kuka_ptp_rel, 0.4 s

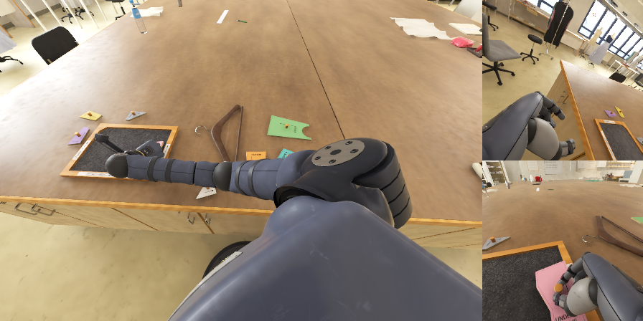R joints 42 -4 -47 68 -23 -94 131, 670 -54 56, 59 10 -80, 18 -98 1, 3, tips 15 33 124, 16 57 125, 7 45 62, -10 43 56, -22 42 51. L joints 0 27 44 127 54 -80 62, 470 425 247, 63 -62 -47, -66 -75 11, 23, tips 15 -20 124, 15 -73 125, 6 -44 74, -10 -40 66, -22 -39 60. Torso joints 675. Base. Camera 102 -49 595, 41 -39 -82, -69 -72 0

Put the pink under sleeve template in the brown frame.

R: PTP_REL {A1 0.30, A2 0.14, A3 -1.06, A4 -0.84, A5 0.60, A6 0.11, A7 1.08}
R: GRIP(0.0)
R: SET_thumb({thumb_x 1.3, thumb_y 0.3, thumb_z 0.4})
L: PTP_REL {A1 -0.03, A2 -0.04, A3 -0.01, A4 -0.10, A5 0.00, A6 0.08, A7 -0.10}
L: GRIP(23.3)
